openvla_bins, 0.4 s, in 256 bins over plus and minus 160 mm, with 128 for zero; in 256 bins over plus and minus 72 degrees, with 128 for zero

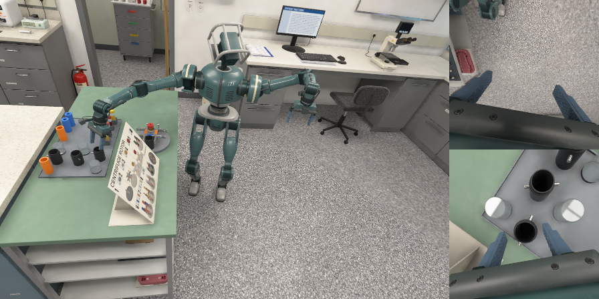R -670 -28 1306, -32 86 39, -82 -46 35, 65. L 419 -158 1412, -13 75 65, 99 16 2, 110. Base. Camera 1034, 13 -75 -65

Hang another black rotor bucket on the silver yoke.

127 135 134 130 119 120 150 128 128 128 128 128 128 255 128 128 128
